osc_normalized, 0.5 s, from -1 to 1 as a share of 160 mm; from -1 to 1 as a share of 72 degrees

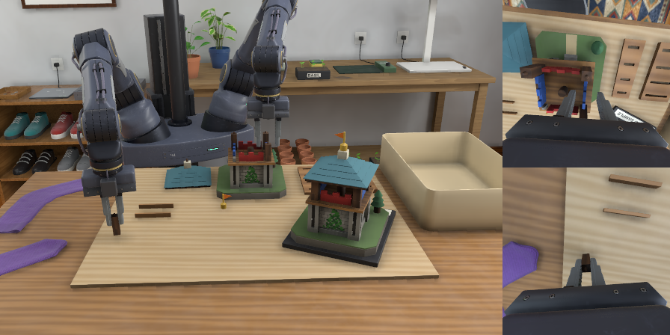R 630 -314 61, 0 0 -100, 14 99 0, 15. L 508 120 145, 0 0 -100, 34 94 0, 40. Base. Camera 1653 -374 588, -86 33 -38, 37 93 -2

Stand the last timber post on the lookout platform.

[-0.105, 0.334, 0.311, -0.002, 0.004, -0.019, 1.00, 0.096, 0.629, 0.097, 0.000, 0.000, 0.000, 0.27, 0.000, 0.000, 0.000]
